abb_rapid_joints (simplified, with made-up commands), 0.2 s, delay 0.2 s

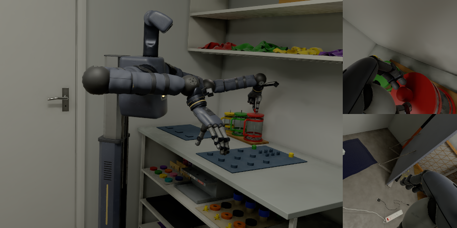R joints 68 101 -68 133 -121 72 -111, 400 -441 240, 0 0 -100, 87 -50 0, 96, tips 15 -12 123, 21 106 124, 4 106 125, -13 107 122, -28 104 102. L joints 64 51 -38 54 20 -102 83, 568 641 210, 0 0 -100, 17 -99 0, 31, tips 15 -24 124, 24 -70 125, 6 -70 125, -10 -40 66, -22 -39 60. Torso joints 722. Base. Camera 496 -1617 565, -20 96 -19, 98 21 5
T_ROB_R: MoveAbsJ [68.1,101.1,-67.8,133.1,-120.5,72.2,-111.3], v10, fine, tool0;
T_ROB_R: g_MoveTo 96.0;
T_ROB_R: Set_thumb [15.0,-12.0,123.1];
T_ROB_R: Set_index [21.1,105.7,124.2];
T_ROB_R: Set_middle [4.0,106.3,125.3];
T_ROB_R: Set_ring [-12.5,106.7,121.6];
T_ROB_R: Set_little [-28.1,104.4,102.2];
T_ROB_L: MoveAbsJ [63.9,51.2,-38.5,54.3,20.3,-101.6,83.0], v10, fine, tool0;
T_ROB_L: g_MoveTo 30.6;
T_ROB_L: Set_thumb [14.8,-24.0,124.1];
T_ROB_L: Set_index [24.1,-69.6,125.0];
T_ROB_L: Set_middle [6.0,-69.7,125.3];
T_ROB_L: Set_ring [-9.9,-40.3,65.9];
T_ROB_L: Set_little [-21.7,-39.1,59.6];
Set_torso [722.3];
Set_base [0.0,0.0,0.0];

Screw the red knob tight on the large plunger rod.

T_ROB_L: g_MoveTo 21.7;
T_ROB_L: Set_thumb [14.8,-28.0,124.1];
T_ROB_L: Set_index [24.1,-65.6,125.0];
T_ROB_L: Set_middle [6.0,-64.7,125.3];
T_ROB_L: Set_ring [-10.0,-40.3,65.7];
T_ROB_L: Set_little [-21.5,-39.2,59.6];
